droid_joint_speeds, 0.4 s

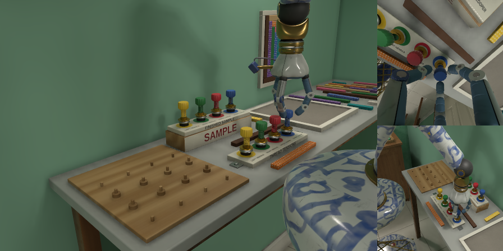R joints 4 30 -25 110 17 43 34, 455 -180 79, 0 -1 -100, 30 -95 1, 38, tips 0 -27 146, 23 13 147, -23 13 146. Torso joints 528. Base. Camera -80 468 314, 80 -51 -32, -54 -84 -4

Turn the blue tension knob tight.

[0.40, -0.07, 0.49, 0.00, -0.34, -0.03, -1.70, 0.73, 0.000, 0.000, 0.000, 0.000, 0.000, 0.000, 0.000, 0.000, 0.000, 0.000, 0.000, 0.000, 0.000]
